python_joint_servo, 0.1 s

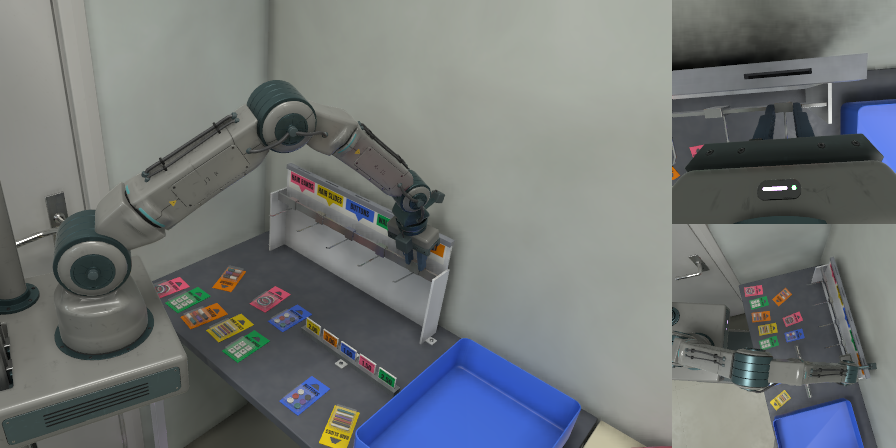R joints 10 50 8 80 3 32 -25, 740 -28 199, 33 10 -94, 30 -95 0, 25. Torso joints 610. Base. Camera -15 -847 906, 47 73 -50, 86 -50 8
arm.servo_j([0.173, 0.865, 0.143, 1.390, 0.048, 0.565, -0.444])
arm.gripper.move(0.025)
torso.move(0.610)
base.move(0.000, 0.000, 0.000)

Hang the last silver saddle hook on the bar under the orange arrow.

arm.servo_j([0.169, 0.871, 0.140, 1.383, 0.047, 0.574, -0.439])
arm.gripper.move(0.000)
